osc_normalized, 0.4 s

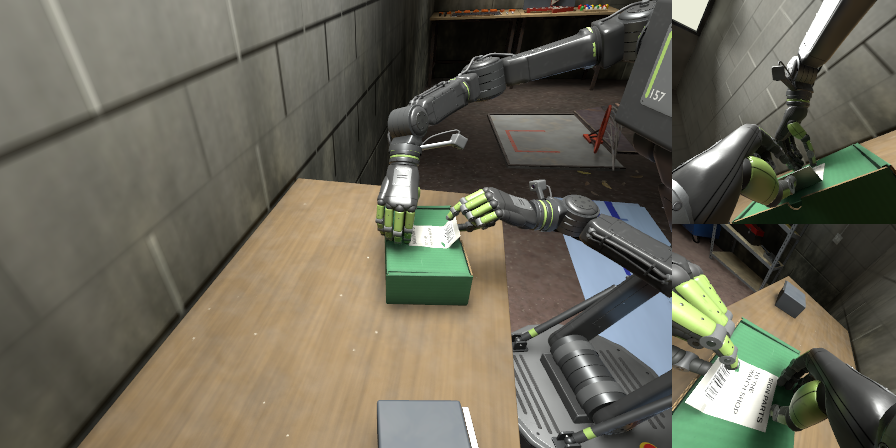R 566 20 892, 0 1 -100, 28 96 1, 28, tips 14 24 125, 21 66 126, 4 68 126, -12 66 122, -28 68 109. L 463 24 914, 84 -9 -53, -54 -9 -84, 9, tips 15 -30 123, 15 -65 125, 6 -43 74, -10 -40 66, -22 -39 59. Base. Camera 691 654 1356, 2 -83 -56, -100 2 -6

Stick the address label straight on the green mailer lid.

[0.012, 0.010, 0.050, -0.003, -0.003, -0.001, 0.52, 0.007, 0.014, -0.008, 0.000, 0.000, 0.000, -0.002, -0.006, 0.000, 0.000, 0.000, 0.000, 0.000, 0.000, 0.000, -0.003, -0.001, 0.003, 0.000, 0.000, 0.000, 0.67, 0.004, 0.021, 0.001, 0.000, 0.000, 0.000, 0.000, 0.000, 0.000, 0.000, 0.000, 0.000, 0.000, 0.000, 0.000, 0.000, 0.000, 0.000]
